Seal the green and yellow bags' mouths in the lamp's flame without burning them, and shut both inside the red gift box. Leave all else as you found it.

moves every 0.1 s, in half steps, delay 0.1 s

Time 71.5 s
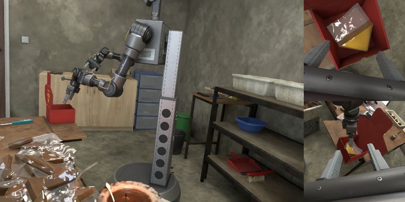C511 R383545709481543412418443489054e454518791 L366596652462592506504495600099e450560608

L510482493502524532500e501490398
L510480493502524532500
L512480493502526532497
L519476491502526532500
L531472484502528530500
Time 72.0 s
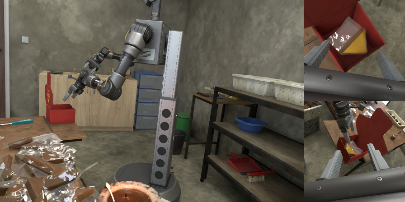C511 R383545709481543412418443489054e454518791 L368591650438577518527499596096e449555577

L550464475504528526494e515458395
L568456465505530520500
L583450456505530514494
L589446452507530508500
L587450454506526504494
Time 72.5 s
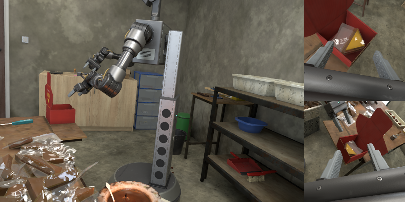C511 R383545709481543412418443489054e454518791 L381582644432565535547503588084e454546556

L581454458506522502500
L564466468504518500494
L546474475502512500500
L523486486500506500494
hold
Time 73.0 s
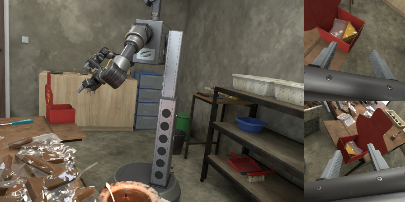C511 R383544709481543412419443489054e454518791 L399572635438562549562500578072e461531536

L500498500500500500494
hold
L500500500500500500495
hold
hold
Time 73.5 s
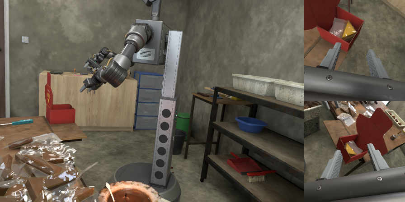C511 R383545709481543412418443489054e454518791 L400572634439562549563500578055e461529535

L500502498
hold
hold
hold
B504500503
B514500512
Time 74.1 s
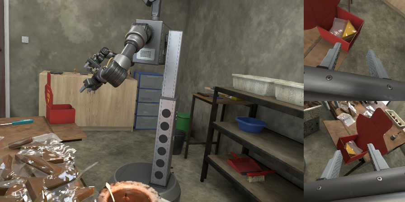C511 R383544709481543412419443489054e453518791 L400572634439562549563500578055e461529535

B529501526
R492504499 B543501539
B554502548
R490506497 L492504497 B559503551
B560503554
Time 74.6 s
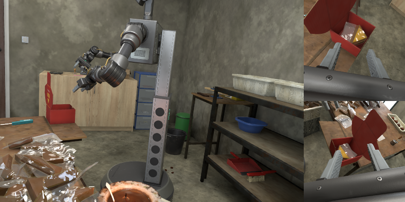C511 R363544698490543410420443481054e425518787 L388572625434562542554500584055e459529533

B556502549
B547502541
B536501532
L504498502 B521501518
R506496506 L504496504
